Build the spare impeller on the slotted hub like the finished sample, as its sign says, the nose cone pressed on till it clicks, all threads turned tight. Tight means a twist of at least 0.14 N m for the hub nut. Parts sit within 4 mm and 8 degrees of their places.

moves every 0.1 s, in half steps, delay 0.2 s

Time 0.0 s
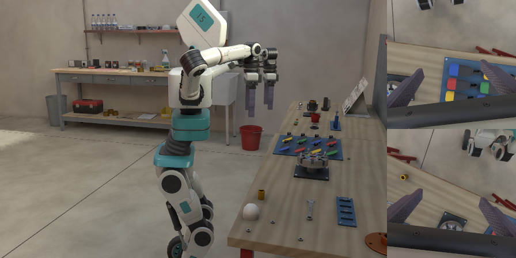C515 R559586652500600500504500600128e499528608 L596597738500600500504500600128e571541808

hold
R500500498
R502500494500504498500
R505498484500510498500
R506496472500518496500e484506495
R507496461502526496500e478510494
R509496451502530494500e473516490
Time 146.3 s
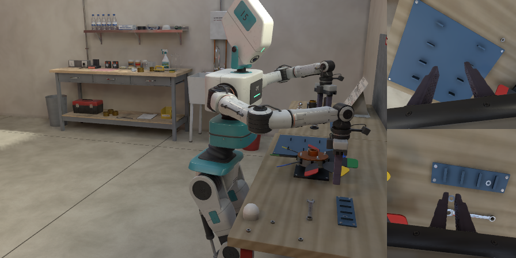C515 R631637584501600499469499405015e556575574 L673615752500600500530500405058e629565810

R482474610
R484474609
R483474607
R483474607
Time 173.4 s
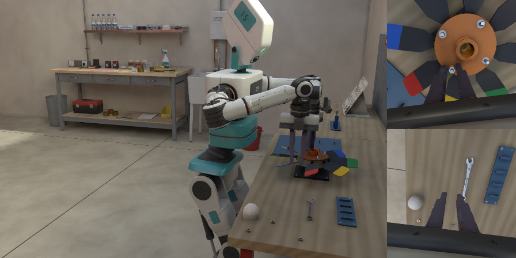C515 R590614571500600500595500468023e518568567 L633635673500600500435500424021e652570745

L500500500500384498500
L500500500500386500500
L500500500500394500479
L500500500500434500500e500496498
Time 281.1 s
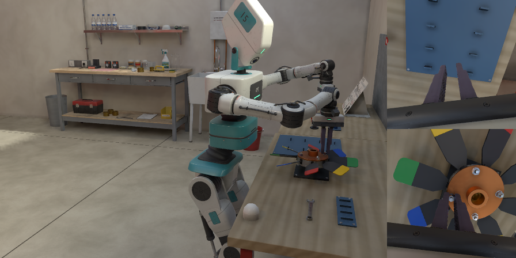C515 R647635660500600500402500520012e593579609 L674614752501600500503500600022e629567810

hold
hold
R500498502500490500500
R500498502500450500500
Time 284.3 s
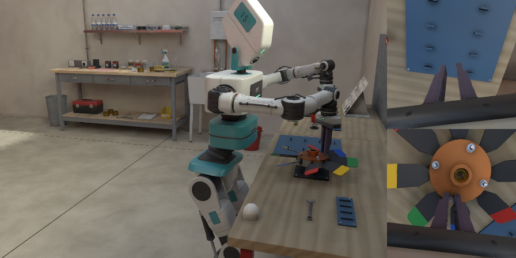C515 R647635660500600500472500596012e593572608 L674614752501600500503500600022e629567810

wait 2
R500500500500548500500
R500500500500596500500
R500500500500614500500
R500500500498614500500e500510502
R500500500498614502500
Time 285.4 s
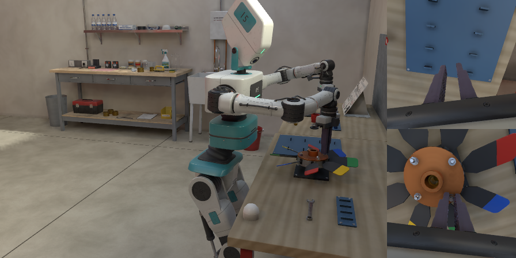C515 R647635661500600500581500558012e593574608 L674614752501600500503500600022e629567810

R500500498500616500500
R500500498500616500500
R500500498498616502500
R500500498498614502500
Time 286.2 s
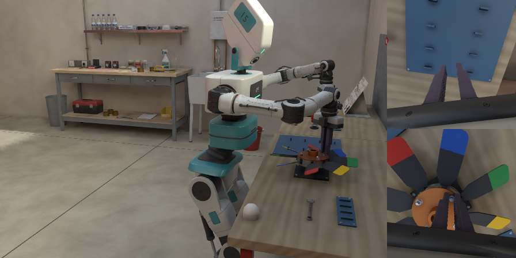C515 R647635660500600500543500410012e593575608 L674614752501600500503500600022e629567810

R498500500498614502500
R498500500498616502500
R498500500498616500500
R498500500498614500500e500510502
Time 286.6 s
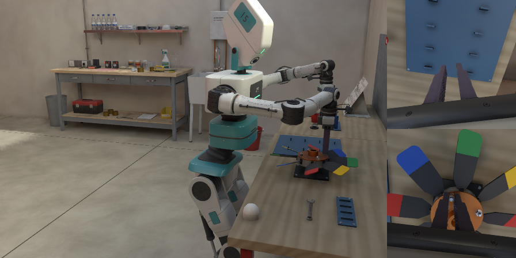C515 R647635660500600500459500409012e593576608 L674614752501600500503500600022e629567810

R498500500500614502500
R498500500500616502500
R500500500498608500510
R500500500498566500507
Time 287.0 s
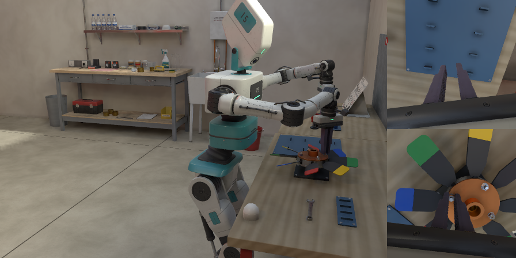C515 R647635660500600500404500473012e593578609 L674614752501600500503500600022e629567810

R500500500500522502500
hold
R500500500500492500500
R500500500500452500500
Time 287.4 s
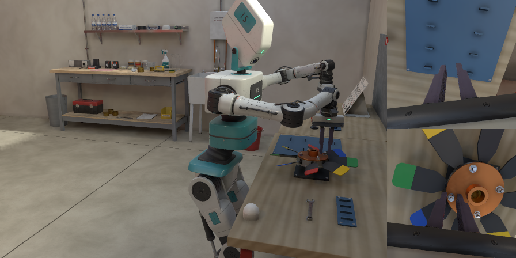C515 R647635660500600500403500524022e593579609 L674614752501600500503500600022e629567810

R500500500500408500500
R500500500502388500500
R500500500502386500500
R500500500502386500500
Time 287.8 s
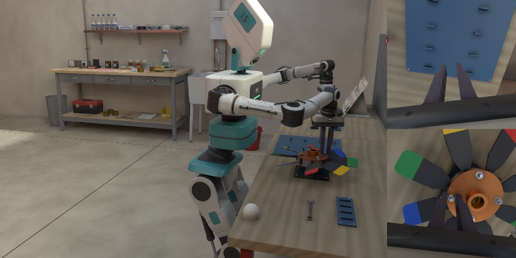C515 R647635660499600500401499489019e594578609 L674614752501600500503500600022e629567810

R500500500502384500500
R500500500500384500500
R500500500500386498500
R500500500502386500500
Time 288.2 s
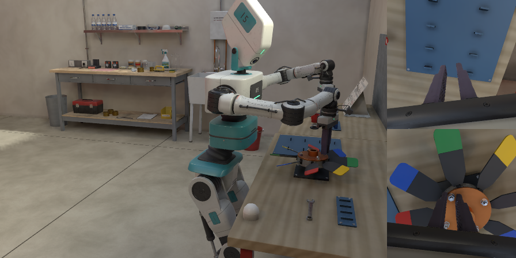C515 R647635660499600500445500417019e593576609 L674614752501600500503500600022e629567810

R500500500502384500500
R500500500502384500500
R500500500500386500500
R500500500500386500500
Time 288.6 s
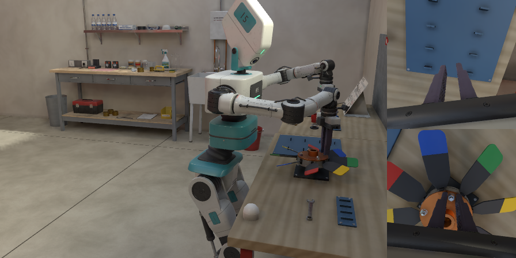C515 R647635660500600500528500404019e593575608 L674614752501600500503500600022e629567810

R500500502502384500500
R500500500502384500500
R500500500500386500500
R500500500500386500500
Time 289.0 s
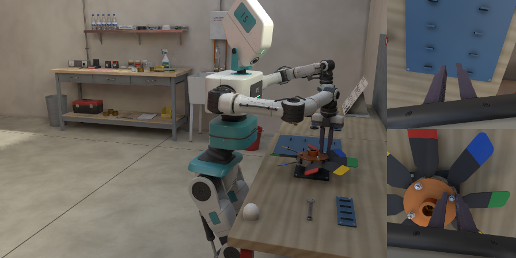C515 R647635660500600500592500460019e593574608 L674614752501600500503500600022e629567810

R500500500502384500500
R500500498502384500500
R500500500500386500500
R500500500500386500500
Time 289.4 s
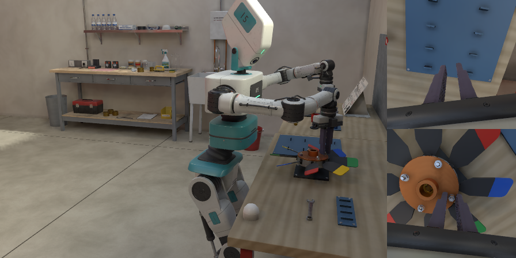C515 R647635660500600500589500545019e593573608 L674614752501600500503500600022e629567810

R500500502500384500500
R500500500500384500500
R500500500500394500481
R500500500500434500500
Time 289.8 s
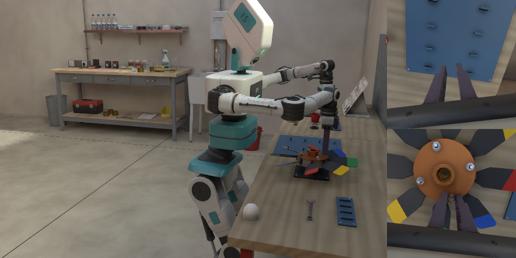C515 R647635660500600500523500597019e593573608 L674614752501600500503500600022e629567810

hold
R500500500500496500500
hold
hold
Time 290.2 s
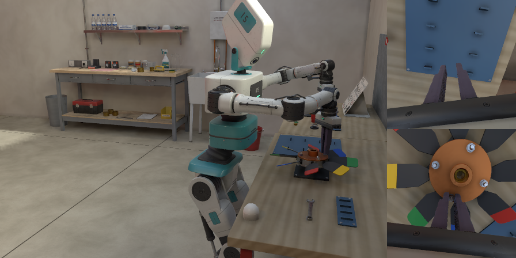C515 R647635660500600500472500596012e593572608 L674614752501600500503500600022e629567810

R500500500500550500500
R500500500500598500500
R500500500500614500500
R500500500500614500500
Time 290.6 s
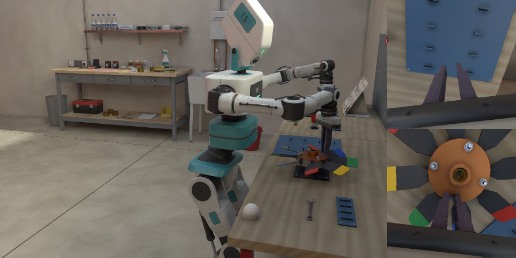C515 R647635660500600500486500599012e593572608 L674614752501600500503500600022e629567810

R500500500500614500500
R500500500498616500500e500510502
R500500500498616500500
R500500498500614500500
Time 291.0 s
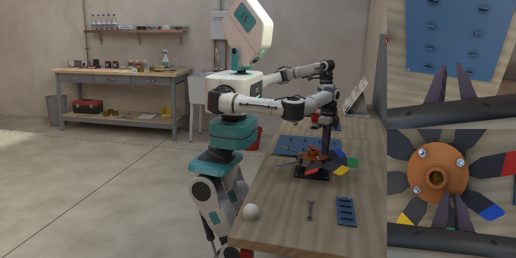C515 R647635660500600500567500575012e593573608 L674614752501600500503500600022e629567810

R500500498500614500500
R500500498500616502500
R500500498498616502500
R500500498498616500500
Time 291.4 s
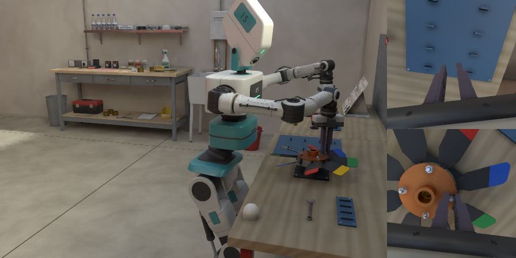C515 R647635660500600500600500497012e593574608 L674614752501600500503500600022e629567810

R500500498498616500500
R500500498498614500500
R498500500498614500500
R498500500498616500500
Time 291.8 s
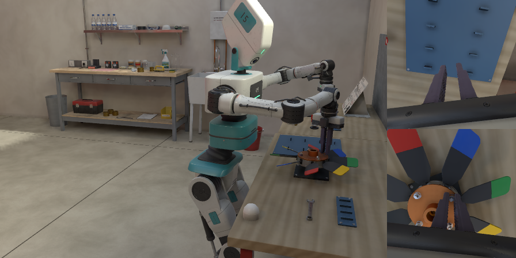C515 R647635660500600500561500421012e593575608 L674614752501600500503500600022e629567810

R498500500500616500500
R498500500500614500500
R498500500498614502500
R498500500498614502500
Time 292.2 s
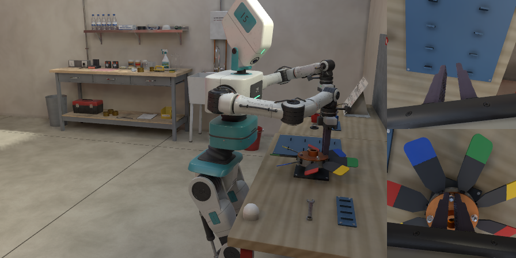C515 R647635660500600500479500402012e593576608 L674614752501600500503500600022e629567810

R498500500500614500500e500514502
R498500500500616500500
R498500500498616500500
R500500500498606502510
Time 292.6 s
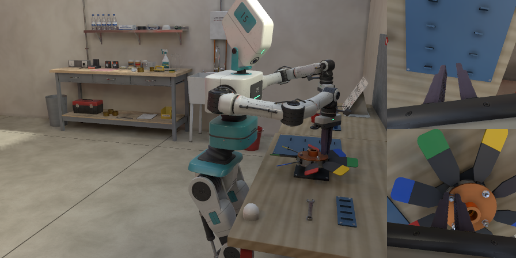C515 R647635660500600500412500453012e593578609 L674614752501600500503500600022e629567810

R500500500500566502507
R500500500500524500500
hold
R500500500500492500500
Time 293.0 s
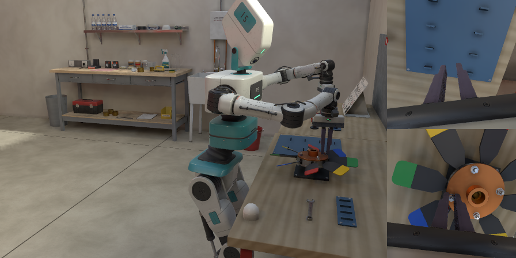C515 R647635660500600500403500523012e593579609 L674614752501600500503500600022e629567810

R500500500500450500500
R500500500500408500500
R500500500502390500500
R500500500502386500500
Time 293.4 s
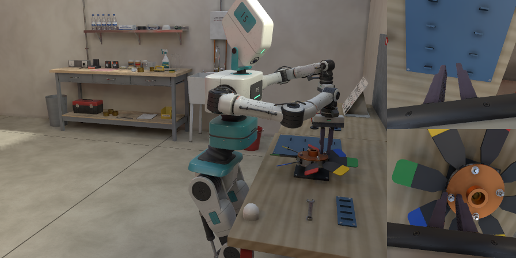C515 R647635660500600500400500509019e593579609 L674614752501600500503500600022e629567810

R500500500500384500500
R500498500500384500500
R500498500502386500500
R500500500502386500500
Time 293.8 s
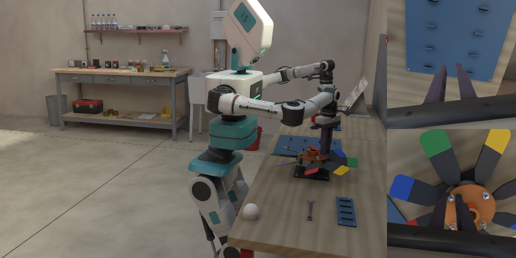C515 R647636660500600500428499431019e593577609 L674614752501600500503500600022e629567810

R500500500502384500500
R500500500500384500500
R500500500500386500500
R500500500502386500500
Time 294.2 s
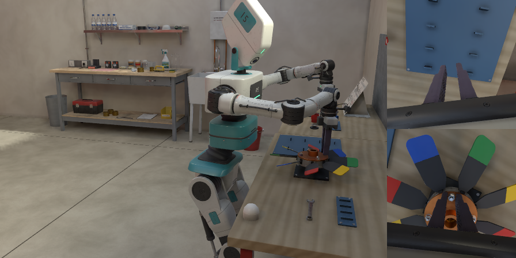C515 R647635660499600500507500400019e593576608 L674614752501600500503500600022e629567810

R500500500502384500500
R500500500502384500500
R500500500502386500500
R500500500500386500500
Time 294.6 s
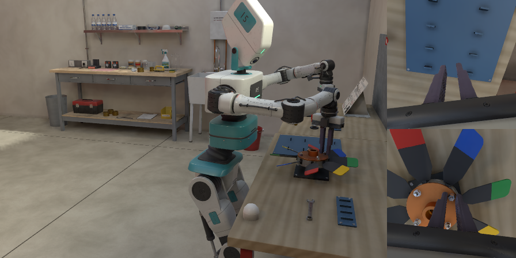C515 R647635660500600500581500441019e593575608 L674614752501600500503500600022e629567810

R500500500500384500500
R500500502502384500500
R500500500502386500500
R500500498500386500500
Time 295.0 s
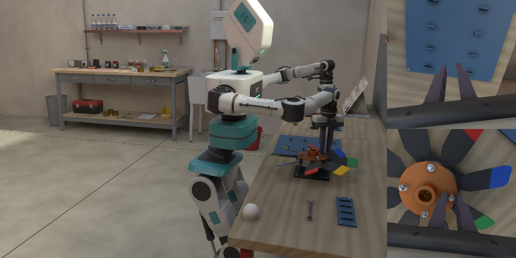C515 R647635660500600500597500524019e593574608 L674614752501600500503500600022e629567810

R500500500500384500500
R500500502500384500500
R500500500502386500500
R500500500502394500481
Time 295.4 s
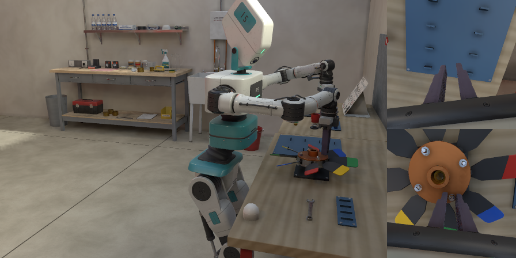C515 R647635660499600500544500590019e593573608 L674614752501600500503500600022e629567810

R500500500500434500500
R500500500500476500500
hold
R500500500500500500500
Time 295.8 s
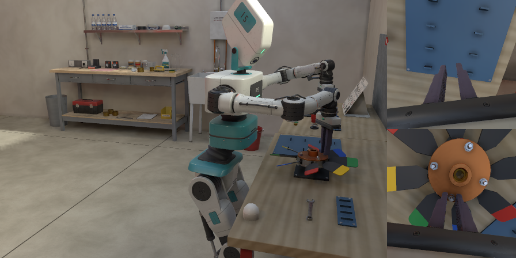C515 R647635660500600500474500597019e593572608 L674614752501600500503500600022e629567810

hold
hold
hold
R500500500500548500500
R500500500498598500500
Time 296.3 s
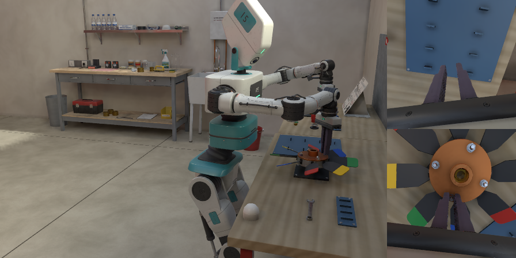C515 R647635660499600500472500596012e593572608 L674614752501600500503500600022e629567810

R500500500498614500500
R500500500498614500500
R500500500500614500500
R500500500498616500500e500512502
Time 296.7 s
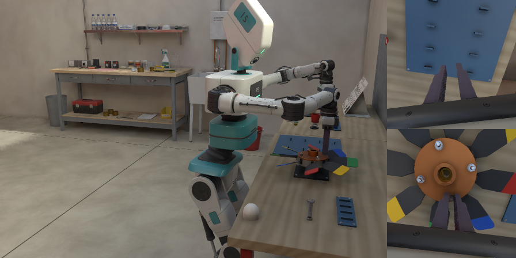C515 R647635660500600500539500592012e593573608 L674614752501600500503500600022e629567810

R500500500498616500500
R500500500500614500500
R500500498500614500500
R500500498498616500500
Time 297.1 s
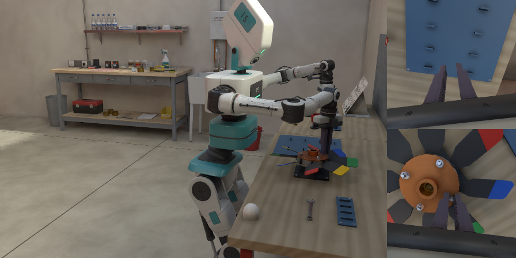C515 R647635660500600500596500529012e593574608 L674614752501600500503500600022e629567810

R500500498498616500500
R500500500498616500500
R500500500500614500500
R500500500500614500500
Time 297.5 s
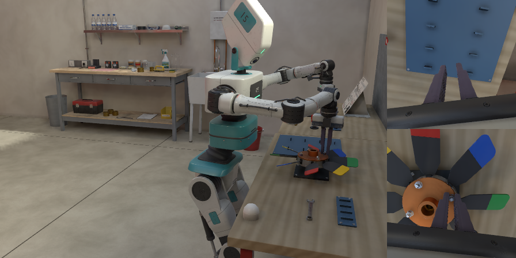C515 R647635660500600500584500445012e593575608 L674614752501600500503500600022e629567810

R498500498498616500500
R498500500498616500500
R498500500498614502500
R498500500500614502500
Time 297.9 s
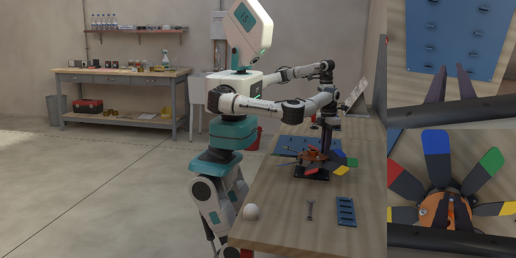C515 R647636660500600500512500401012e593576608 L674614752501600500503500600022e629567810

R498500500500616500500
R498500500498616500500
R498500500498614500500
R498500500498614502500
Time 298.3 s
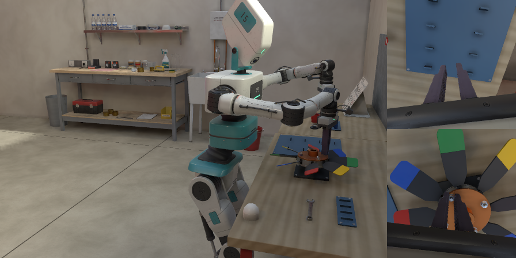C515 R647636660500600500431500427012e593577608 L674614752501600500503500600022e629567810

R500500500500616502500
R500500500500608500510
R500500500500566500507
R500500500500522502500
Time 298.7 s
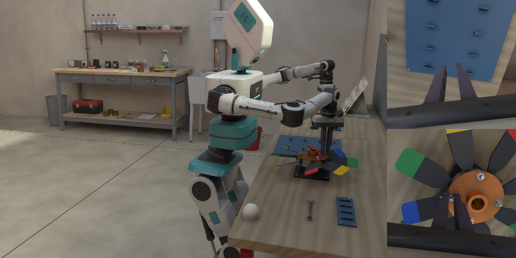C515 R647636660500600500400500505012e593578609 L674614752501600500503500600022e629567810

hold
R500500500500492500500
R500500500500452500500
R500500500500408500500
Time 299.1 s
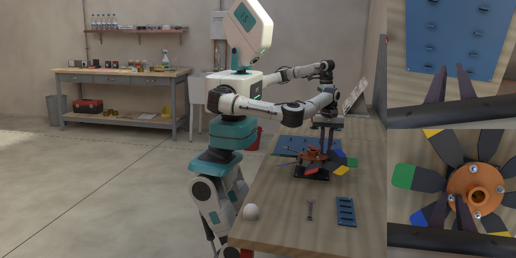C515 R647636660499600500403499523019e593579609 L674614752501600500503500600022e629567810

R500500500500388500500
R500500500502386500500
R500500500502386500500
R500500500502384500500
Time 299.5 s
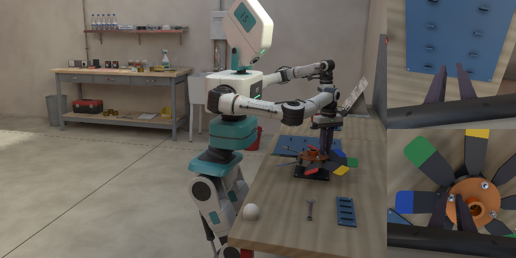C515 R647636660499600500410499457019e594577609 L674614752501600500503500600022e629567810

R500500500502384500500
R500500500502386500500
R500500500500386498500
R500500500500384498500
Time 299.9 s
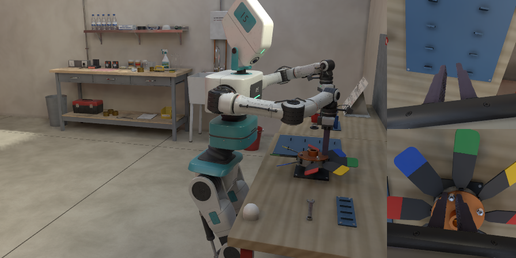C515 R647636660499600500475500403019e593576609 L674614752501600500503500600022e629567810

R500500500502384500500
R500500500502386502500
R500500500500386500500
R500500500500384500500
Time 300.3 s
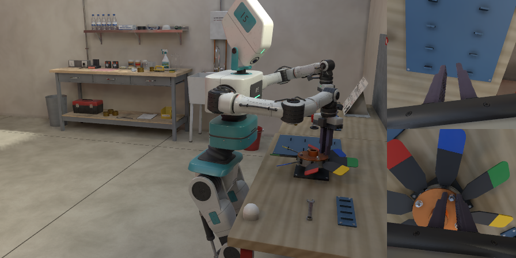C515 R647636660500600500558500418019e593575608 L674614752501600500503500600022e629567810

R500500500502384500500
R500500500502386500500
R500500500500386500500
R500500500500384500500
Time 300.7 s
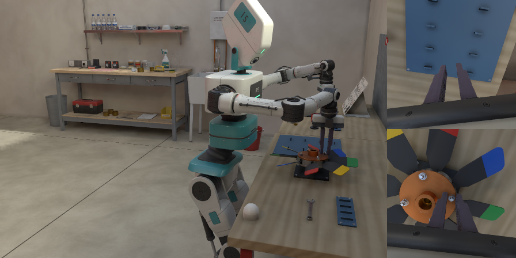C515 R647636660500600500600500492019e593574608 L674614752501600500503500600022e629567810

R500500500502384500500
R500500500502386500500
R500500500500386500500
R500500500500384500500
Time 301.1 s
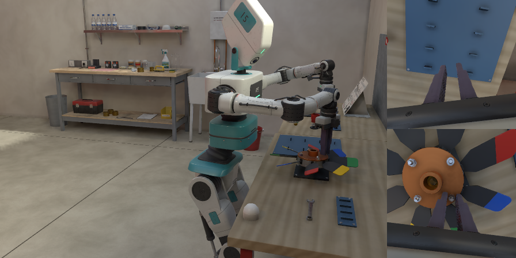C515 R647636660500600500570500571019e593573608 L674614752501600500503500600022e629567810

R500500500500384500500
R500500500500394500481
R500500500500434500500
R500500500500476500500
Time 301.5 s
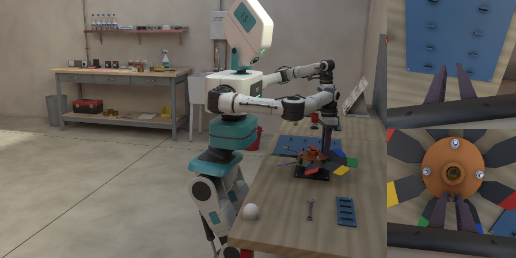C515 R647636660500600500492500600019e593573608 L674614752501600500503500600022e629567810

hold
hold
hold
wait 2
R500500500500548500500
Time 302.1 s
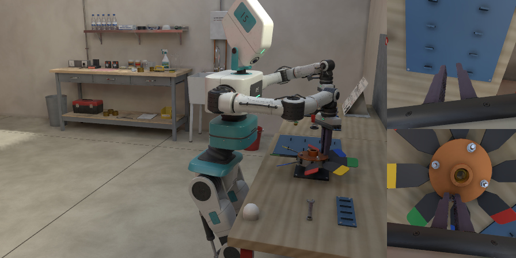C515 R647636660500600500472500596012e593572608 L674614752501600500503500600022e629567810

R500500500500594500500
R500500500500608500500
R500500500500608500500e500508500
R500500500498610500500
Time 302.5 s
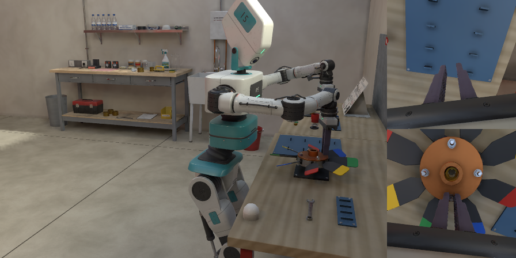C515 R647636660500600500517500599012e593573608 L674614752501600500503500600022e629567810

R500500500498610500500
R500500500500610500500
R500500500500610500500
R500500500500610500500
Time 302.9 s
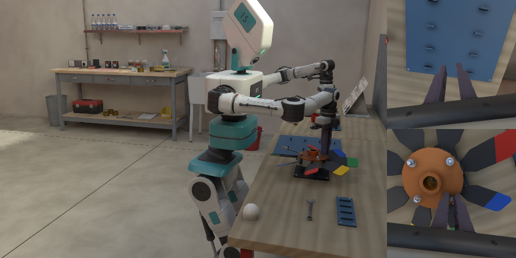C515 R647636660500600500584500554012e593574608 L674614752501600500503500600022e629567810

R500500500500610500500
R500500498500610502500
R500500498498610502500
R500500500498612500500
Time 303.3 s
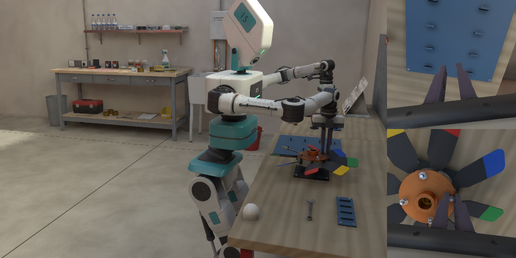C515 R647636660500600500597500474012e593574608 L674614752501600500503500600022e629567810

R500500500498612500500
R500500500500610500500e498512498
R500500500500610500500
R498500500498610500500
